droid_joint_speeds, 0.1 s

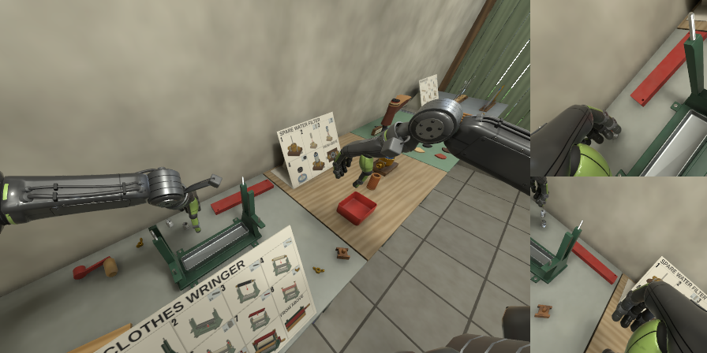R joints 107 84 -91 115 93 -66 8, 433 -341 335, 0 0 -100, 91 41 0, 35, tips 15 22 124, 21 72 125, 4 72 125, -13 73 122, -28 75 109. L joints 104 30 -116 104 65 -62 90, 514 91 200, -12 -6 -99, -99 -9 12, 75, tips 15 -2 125, 21 -92 125, 4 -92 126, -13 -93 121, -27 -92 108. Torso joints 473. Base. Head -14 40. Camera 106 -23 670, 75 -19 -64, -25 -97 0

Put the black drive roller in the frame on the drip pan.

[-0.02, 0.01, -0.02, 0.01, -0.02, 0.03, 0.00, 0.63, 0.000, 0.000, 0.000, 0.000, 0.000, 0.000, 0.000, 0.000, 0.000, 0.000, 0.000, 0.000, 0.000, 0.000, 0.000, 0.30, 0.53, 0.16, 0.12, 0.59, 0.22, -1.30, 0.22, 0.000, 0.000, 0.000, 0.000, 0.000, 0.000, 0.000, 0.000, 0.000, 0.000, 0.000, 0.000, 0.000, 0.000, 0.000, 0.011, 0.000, 0.000, 0.00, 0.00, 0.00]
